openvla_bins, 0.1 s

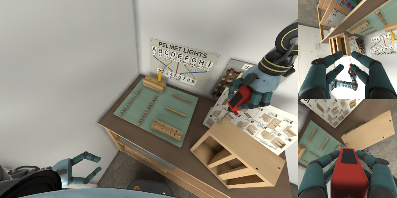R 322 5 422, 1 63 78, 21 76 -62, 33, tips 20 -23 130, 19 26 130, -19 23 130, -19 -25 131. L -199 250 455, 86 1 52, -26 -86 45, 18, tips 19 17 131, 19 -17 131, -19 -17 131, -19 16 131. Base. Head 8 52. Camera 806, 0 -62 -79

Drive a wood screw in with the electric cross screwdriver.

128 128 128 128 128 128 43 128 128 128 128 128 128 128 128 128 128 128 128 128 128 128 128 128 128 40 128 128 128 128 128 128 128 128 128 128 128 128 128 128 128 128 128
